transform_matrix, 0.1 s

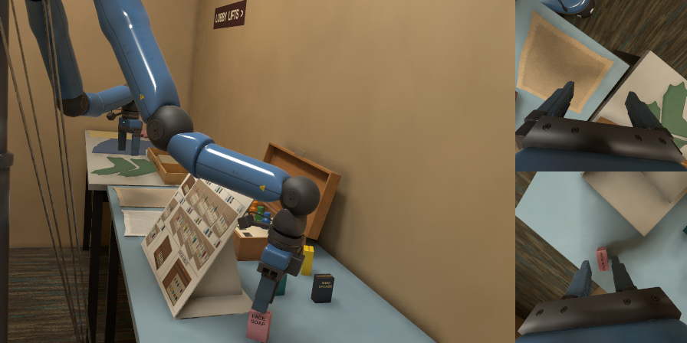R 223 -656 905, -10 16 -98, 86 52 0, 38. L 490 430 981, 0 0 -100, 0 100 0, 94. Base. Camera -420 -1286 1344, 67 72 -20, 74 -66 11
right matrix: -0.508 0.855 -0.099 0.223 0.840 0.518 0.163 -0.656 0.190 0.000 -0.982 0.905; gripper: 0.038
left matrix: -1.000 0.000 -0.001 0.490 0.000 1.000 0.000 0.430 0.001 0.000 -1.000 0.981; gripper: 0.094
base: 0.000 0.000 0.000

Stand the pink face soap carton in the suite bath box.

right matrix: -0.508 0.855 -0.099 0.222 0.840 0.518 0.162 -0.656 0.190 0.000 -0.982 0.902
left matrix: -1.000 0.000 0.000 0.490 0.000 1.000 0.000 0.430 0.000 0.000 -1.000 0.981
